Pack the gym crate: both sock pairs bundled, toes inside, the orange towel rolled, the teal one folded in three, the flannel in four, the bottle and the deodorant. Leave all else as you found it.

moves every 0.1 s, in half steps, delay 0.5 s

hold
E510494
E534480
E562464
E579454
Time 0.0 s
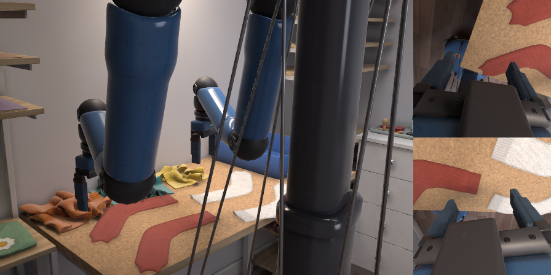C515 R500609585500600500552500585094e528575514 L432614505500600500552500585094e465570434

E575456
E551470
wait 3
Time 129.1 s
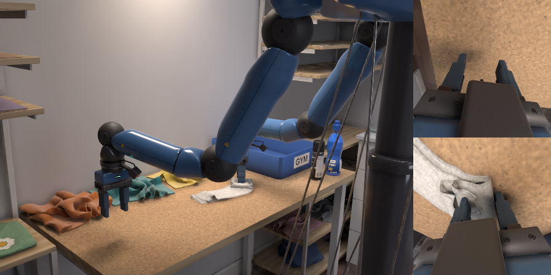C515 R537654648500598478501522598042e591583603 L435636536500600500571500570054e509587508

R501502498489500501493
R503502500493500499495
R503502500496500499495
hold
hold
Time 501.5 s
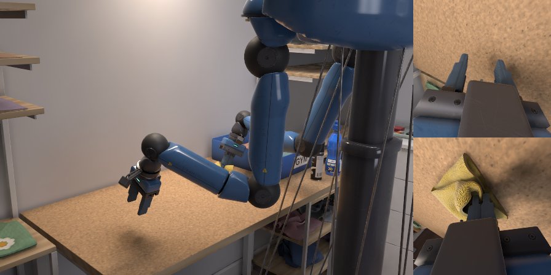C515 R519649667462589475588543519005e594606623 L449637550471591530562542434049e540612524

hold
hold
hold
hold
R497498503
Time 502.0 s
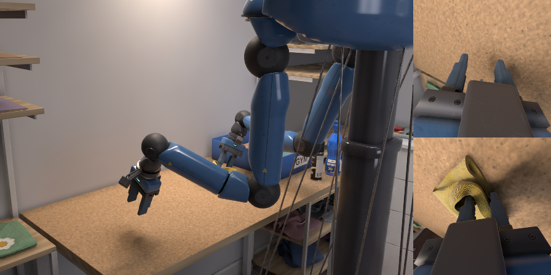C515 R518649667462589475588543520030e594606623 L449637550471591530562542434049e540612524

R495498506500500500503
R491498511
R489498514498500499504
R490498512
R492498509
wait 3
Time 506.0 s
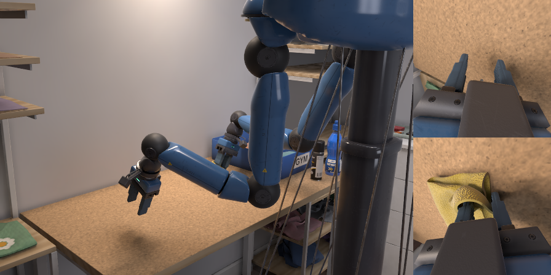C515 R515651673464590476566542562034e590603628 L449637550471591530562542434049e540612524

R502500501499500502495
hold
R503500500499500502495
hold
R500500500500500500496
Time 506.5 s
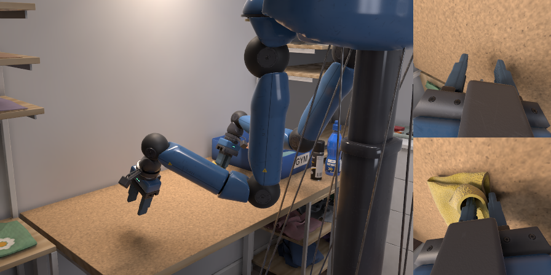C515 R515651673463590475565544562024e590603628 L449637550471591530562542434049e540612524

R500500500
R500500500500500500497
hold
R500500500500500500497
hold
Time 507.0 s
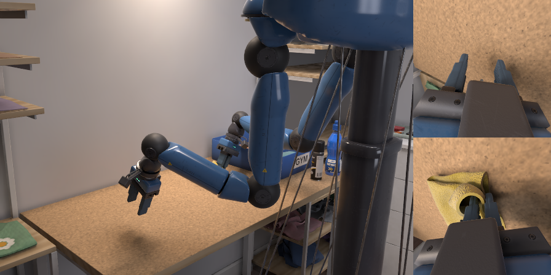C515 R516651673462589475564545562014e590603628 L449637550471591530562542434049e540612524

hold
hold
R500492497497502503500
R498482493495502506505
R496472486492504507500
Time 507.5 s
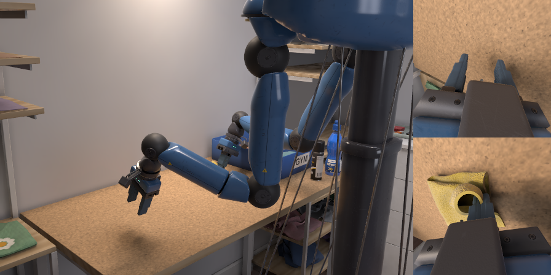C515 R515651673462589475564545562004e590603628 L449637550471591530562542434049e540612524

R492464481488506508500
R491464480488506508500
R489466478489506507500
R488470477490506502500
R486472476492508501500
R483474473493508499500
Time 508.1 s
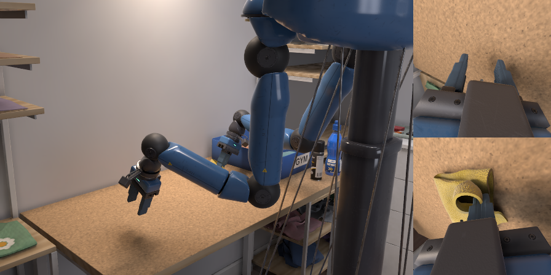C515 R515647671459587472564549559004e591604627 L449637550471591530562542434049e540612524

R483476471493508499500
R481478469493508499500
R481480469496506499500
R483484473496506499500
R487490482
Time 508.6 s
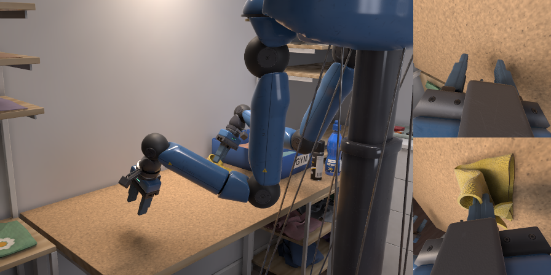C515 R512639666454582468565557551004e592604626 L449637550471591530562542434049e540612524

R492496491497502500500
hold
R500498500
hold
hold
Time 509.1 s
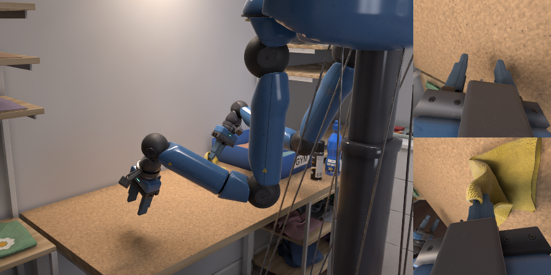C515 R507633657452581466569558543004e591605623 L449637550471591530562542434049e540612524

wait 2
R509502508
R517504517503498500500
R524510524507496498500
R529516528508494496500
R530520529508492496500
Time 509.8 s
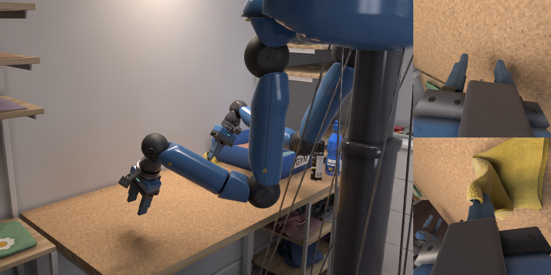C515 R506632656452581466569559541004e590605623 L449637550471591530562542434049e540612524

R529522528508492496500
R527528524511492496500
R525532523513492493500
R517528517511494493500
R511522512507496495500
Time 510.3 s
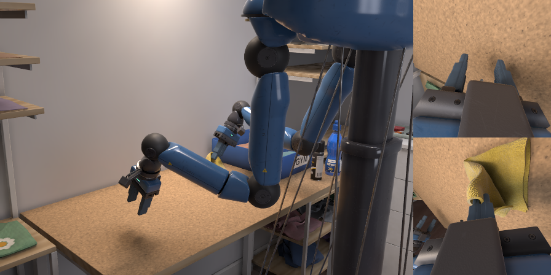C515 R511635661454583468569556546004e592605624 L449637550471591530562542434049e540612524

R508512506504498498500
hold
hold
hold
R493488497503500500500
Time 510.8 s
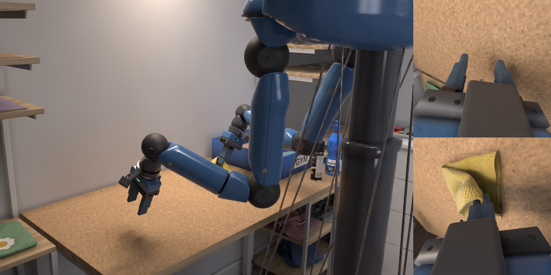C515 R517642668460587472567549556004e593605625 L449637550471591530562542434049e540612524

R485474493506502502500
R476462488510504503500
R469454481510506503500
R468452476513506503500
R466456475516504500500
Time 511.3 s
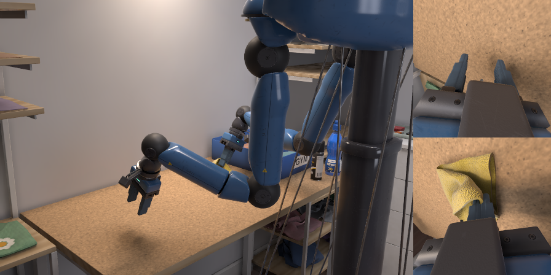C515 R518643668461588474567547557004e593605625 L449637550471591530562542434049e540612524

R464460471515504497500
R464462468517504495500
R464468466516502493500
R460474463518502491500
R459480462516502490500
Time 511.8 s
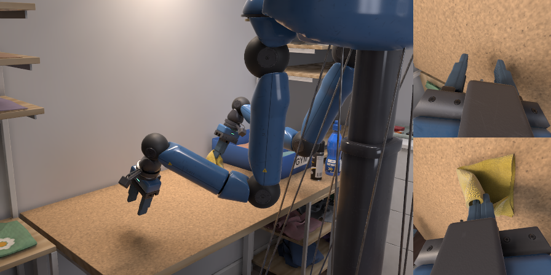C515 R511632664458589485569542559004e592605622 L449637550471591530562542434049e540612524

R460484460514500488500
R457488460514500486500
R457492460514500486500
R459498459514500486500
R459506459514500486500
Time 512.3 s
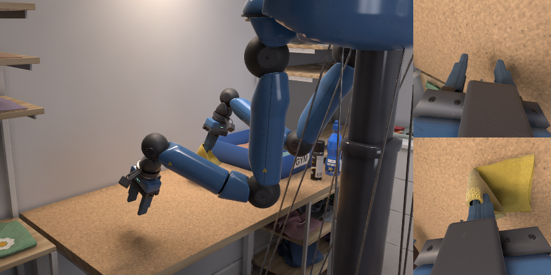C515 R500624654463593501573528562004e585604618 L449637550471591530562542434049e540612524

R459512459514500486500
R460516460513500484500
R462522461511500486500
R465526464510500488500
R468534466510500490500
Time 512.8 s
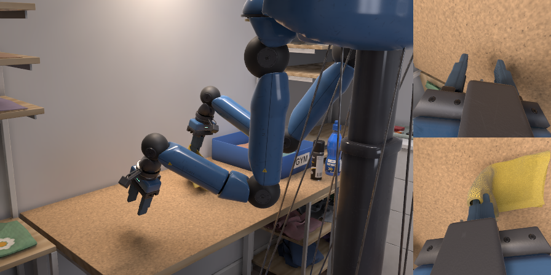C515 R489622643476596513576510565004e573599614 L449637550471591530562542434049e540612524

R468542469509500492500
R471548472506500492500
R474548474506500492500
R478550477506500492500
R481552479505500494500
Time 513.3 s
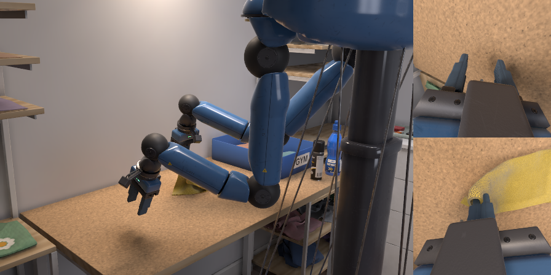C515 R478628633489596524576492565004e562593608 L449637550471591530562542434049e540612524

R488544486504500495500
R493532489503498497500
R497516495
hold
hold
